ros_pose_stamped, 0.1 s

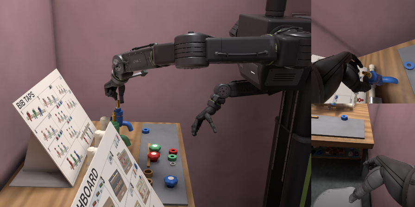R 207 -198 -25, -3 54 -84, 84 -44 -31, 81, tips 13 -10 103, 18 89 104, 3 90 105, -11 90 102, -24 88 86. L 586 -91 158, 0 0 -100, -42 91 0, 15, tips 14 -20 91, 15 -59 92, 5 -37 64, -8 -34 54, -18 -33 47. Camera 573 1100 570, -11 -94 -33, -99 10 3
right_pose: {position: {x: 0.2073, y: -0.1982, z: -0.0247}, orientation: {x: -0.841, y: -0.462, z: -0.123, w: 0.254}}
right_gripper: {position: 0.0806}
right_thumb: {thumb_x: 0.0126, thumb_y: -0.0104, thumb_z: 0.1033}
right_index: {index_x: 0.0177, index_y: 0.0890, index_z: 0.1043}
right_middle: {middle_x: 0.0033, middle_y: 0.0896, middle_z: 0.1053}
right_ring: {ring_x: -0.0105, ring_y: 0.0899, ring_z: 0.1022}
right_little: {little_x: -0.0237, little_y: 0.0878, little_z: 0.0858}
left_pose: {position: {x: 0.5860, y: -0.0908, z: 0.1576}, orientation: {x: 0.216, y: -0.976, z: 0.001, w: 0.002}}
left_gripper: {position: 0.0150}
left_thumb: {thumb_x: 0.0138, thumb_y: -0.0202, thumb_z: 0.0907}
left_index: {index_x: 0.0145, index_y: -0.0590, index_z: 0.0918}
left_middle: {middle_x: 0.0053, middle_y: -0.0366, middle_z: 0.0641}
left_ring: {ring_x: -0.0084, ring_y: -0.0337, ring_z: 0.0540}
left_little: {little_x: -0.0185, little_y: -0.0329, little_z: 0.0468}

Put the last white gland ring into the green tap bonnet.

right_pose: {position: {x: 0.2072, y: -0.1982, z: -0.0247}, orientation: {x: -0.841, y: -0.462, z: -0.123, w: 0.253}}
left_pose: {position: {x: 0.5854, y: -0.0908, z: 0.1832}, orientation: {x: 0.216, y: -0.976, z: 0.000, w: 0.003}}
left_gripper: {position: 0.0151}
left_thumb: {thumb_x: 0.0139, thumb_y: -0.0196, thumb_z: 0.0906}
left_index: {index_x: 0.0145, index_y: -0.0591, index_z: 0.0918}
left_middle: {middle_x: 0.0053, middle_y: -0.0366, middle_z: 0.0628}
left_ring: {ring_x: -0.0084, ring_y: -0.0337, ring_z: 0.0548}
left_little: {little_x: -0.0174, little_y: -0.0329, little_z: 0.0478}
